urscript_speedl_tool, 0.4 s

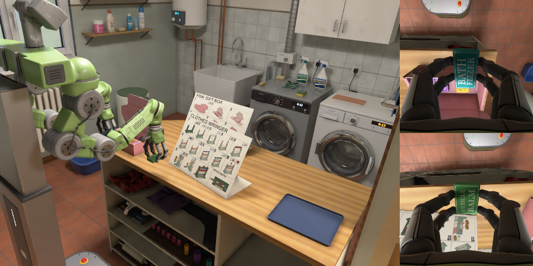R -188 780 1357, 0 100 0, -77 0 64, 40, tips 18 -27 147, 18 29 146, -18 28 146, -18 -28 146. L -495 780 1611, 0 100 0, -77 0 64, 40, tips 18 27 147, 18 -29 146, -18 -29 146, -18 27 146. Base. Camera 1739, 2 43 90, 100 -4 0

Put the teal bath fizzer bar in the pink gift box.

speedl(in_tool([0.000, 0.001, 0.000, 0.00, 0.00, 0.00]), a=5) # right
rq_move(204) # right
set_thumb([0.000, 0.000, 0.000]) # right
set_index([0.000, 0.000, 0.000]) # right
set_middle([0.000, 0.000, 0.000]) # right
set_ring([0.000, 0.000, 0.000]) # right
speedl(in_tool([0.000, 0.001, 0.000, 0.00, 0.00, 0.00]), a=5) # left
rq_move(204) # left
set_thumb([0.000, 0.000, 0.000]) # left
set_index([0.000, 0.000, 0.000]) # left
set_middle([0.000, 0.000, 0.000]) # left
set_ring([0.000, 0.000, 0.000]) # left
set_base([-0.009, 0.203, 0.001])
